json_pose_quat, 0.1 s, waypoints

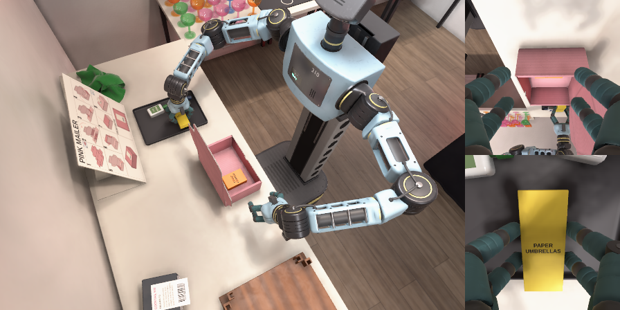R 513 -281 864, -1 -15 -99, -100 8 0, 42, tips 18 -29 131, 19 30 131, -19 30 131, -19 -28 132. L 451 270 970, -5 -57 -82, 100 -8 0, 63, tips 19 40 131, 19 -40 131, -19 -40 131, -19 41 132. Base. Camera 723 493 1886, -26 -42 -87, -86 50 2
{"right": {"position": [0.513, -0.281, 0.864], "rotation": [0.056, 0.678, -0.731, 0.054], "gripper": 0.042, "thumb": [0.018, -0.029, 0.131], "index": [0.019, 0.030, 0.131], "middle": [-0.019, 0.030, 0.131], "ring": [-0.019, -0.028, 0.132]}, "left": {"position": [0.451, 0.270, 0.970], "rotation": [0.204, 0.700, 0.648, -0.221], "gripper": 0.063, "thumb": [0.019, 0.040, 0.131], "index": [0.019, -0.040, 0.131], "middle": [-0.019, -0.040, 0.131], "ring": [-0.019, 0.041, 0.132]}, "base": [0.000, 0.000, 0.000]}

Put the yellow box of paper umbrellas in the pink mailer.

{"right": {"position": [0.502, -0.266, 0.917], "rotation": [0.051, 0.742, -0.666, 0.058], "gripper": 0.025, "thumb": [0.018, -0.017, 0.128], "index": [0.019, 0.012, 0.126], "middle": [-0.019, 0.011, 0.126], "ring": [-0.019, -0.011, 0.127]}, "left": {"rotation": [0.203, 0.700, 0.648, -0.221], "gripper": 0.064, "thumb": [0.019, 0.041, 0.131], "middle": [-0.019, -0.041, 0.131]}}
